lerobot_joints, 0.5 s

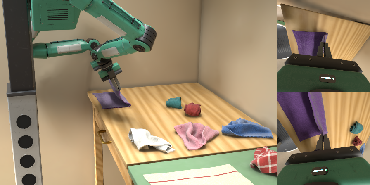R joints 55 -5 -117 94 30 -85 28, 354 123 241, 42 -3 -91, 91 -1 42, 4. L joints -29 7 11 121 15 -68 83, 351 347 242, 42 -1 -91, 91 0 42, 4. Torso joints 885. Base. Camera -91 -1847 846, 26 92 -30, 96 -27 0
{"right_j1.pos": 55.2, "right_j2.pos": -4.6, "right_j3.pos": -117.4, "right_j4.pos": 94.3, "right_j5.pos": 29.7, "right_j6.pos": -85.2, "right_j7.pos": 28.4, "right_grip.pos": 4, "left_j1.pos": -29.3, "left_j2.pos": 7.3, "left_j3.pos": 11.3, "left_j4.pos": 121.1, "left_j5.pos": 14.8, "left_j6.pos": -68.3, "left_j7.pos": 83.3, "left_grip.pos": 3, "t1.pos": 885.3, "forward.pos": 0.0, "left.pos": 0.0, "turn_left.pos": 0.0}

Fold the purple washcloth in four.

{"right_j1.pos": 49.0, "right_j2.pos": -8.5, "right_j3.pos": -125.0, "right_j4.pos": 91.1, "right_j5.pos": 17.8, "right_j6.pos": -90.6, "right_j7.pos": 36.2, "right_grip.pos": 5, "left_j1.pos": -38.8, "left_j2.pos": 5.1, "left_j3.pos": 12.1, "left_j4.pos": 117.6, "left_j5.pos": 18.3, "left_j6.pos": -46.3, "left_j7.pos": 78.6, "left_grip.pos": 5, "t1.pos": 885.4, "forward.pos": -0.1, "left.pos": 0.1, "turn_left.pos": 0.0}
